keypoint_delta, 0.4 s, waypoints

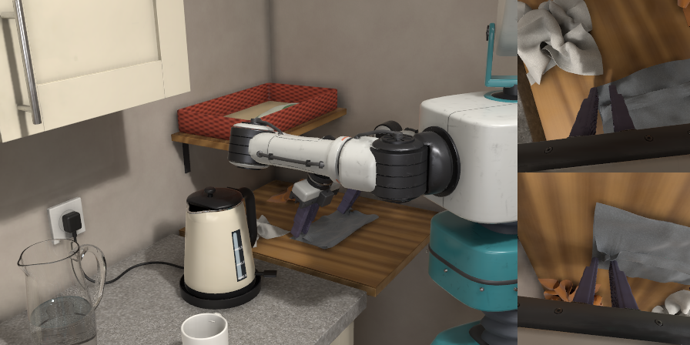R 217 649 1561, -39 88 27, -58 0 -81, 20. L 81 648 1416, -27 91 32, 75 -1 66, 20. Base. Camera 672, -1 33 95, 100 4 0

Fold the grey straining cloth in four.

R502483499492490514484490503 L504484495491488521477488510 B500500500
